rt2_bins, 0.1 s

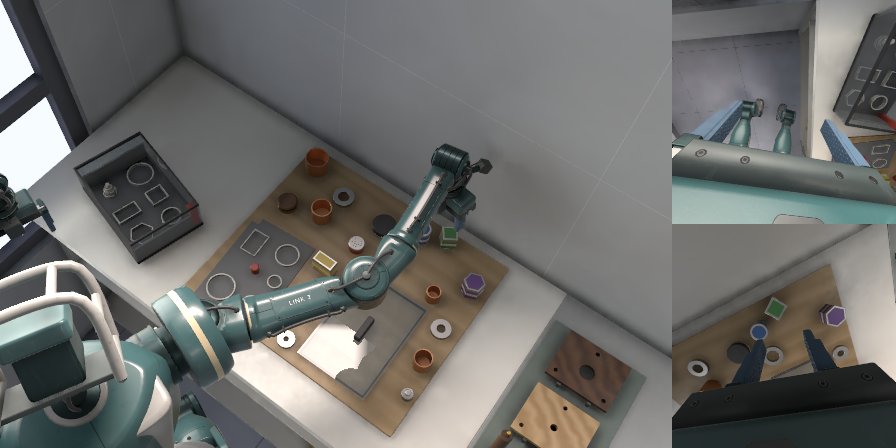R 33 -824 966, -8 -10 -99, -99 -8 9, 53. L 463 -41 1028, 0 0 -100, 0 -100 0, 110. Base. Camera -497 -93 2386, 40 -31 -86, -58 -81 3

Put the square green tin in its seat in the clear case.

0 128 126 127 125 128 115 132 128 128 128 128 128 128 0 128 128 128
